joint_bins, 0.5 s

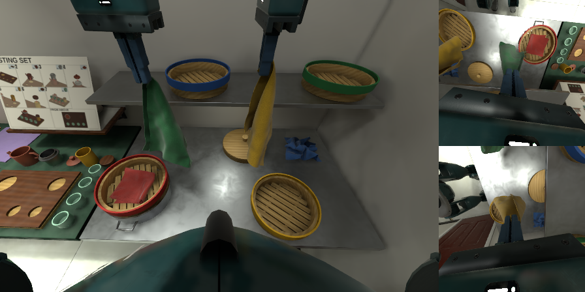R joints 122 23 -95 80 118 -103 148, 465 -94 481, 0 0 -100, 100 0 0, 2. L joints 123 36 -91 94 118 -106 52, 422 147 484, 1 -1 -100, 17 98 0, 3. Torso joints 482. Base. Head 0 46. Camera 110 0 611, 70 0 -72, 0 -100 0

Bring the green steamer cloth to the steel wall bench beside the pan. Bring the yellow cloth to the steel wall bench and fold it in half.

128 128 128 128 128 128 128 9 128 128 128 128 128 128 128 12 128 127 116 128 128 128
